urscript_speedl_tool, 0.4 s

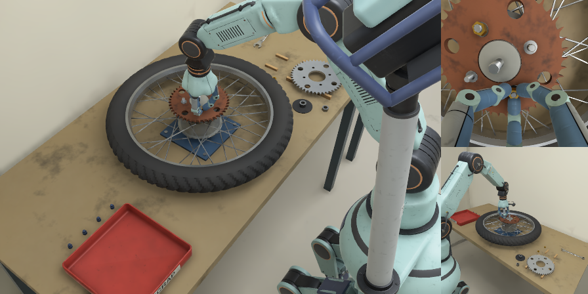R -62 938 972, -1 99 11, 67 9 -74, 8, tips 0 -13 147, 10 5 147, -10 5 147. Base. Camera 1083, -1 75 66, 100 1 0

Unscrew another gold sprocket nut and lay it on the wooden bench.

speedl(in_tool([0.000, -0.001, -0.026, 0.01, -0.01, 0.09]), a=5)
rq_move(227)
set_thumb([0.000, -0.031, 0.009])
set_index([0.033, 0.023, 0.014])
set_middle([-0.036, 0.017, 0.014])
set_base([0.000, 0.000, 0.000])
